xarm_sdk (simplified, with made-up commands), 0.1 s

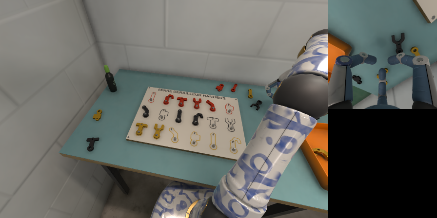R 484 -353 1054, -1 0 -100, 100 -2 -1, 28, tips 0 -23 132, 19 11 132, -18 11 131. Base. Camera 19 151 1510, 67 0 -74, -1 -100 0
arm.set_servo_cartesian([483.5, -352.7, 1054.5, -179.4, 0.2, 88.8])
arm.set_gripper_position(166)
arm.move_thumb(0.0, -22.8, 131.9)
arm.move_index(18.7, 10.7, 131.6)
arm.move_middle(-18.4, 10.6, 131.5)
base.move(0.0, 0.0, 0.0)

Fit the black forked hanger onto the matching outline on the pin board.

arm.set_servo_cartesian([527.9, -332.0, 1028.2, -179.9, 0.2, 99.3])
arm.set_gripper_position(174)
arm.move_thumb(0.0, -23.0, 132.4)
arm.move_index(19.1, 10.9, 132.7)
arm.move_middle(-19.7, 11.6, 132.1)
base.move(0.0, -0.1, 0.0)
